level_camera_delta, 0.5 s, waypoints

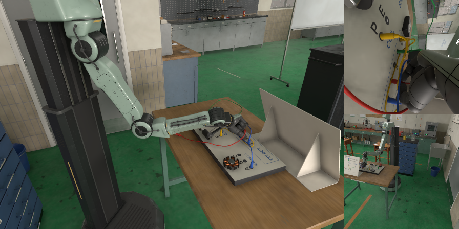R 351 642 917, 71 69 -14, 20 -1 98, 0, tips 20 46 128, 24 69 131, 8 54 76, -13 52 67. Base. Camera 700, -2 48 88, 100 5 0

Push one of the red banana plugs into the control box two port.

R500496500499500501509t502490501i499508500m500499512r500497511 B500500500
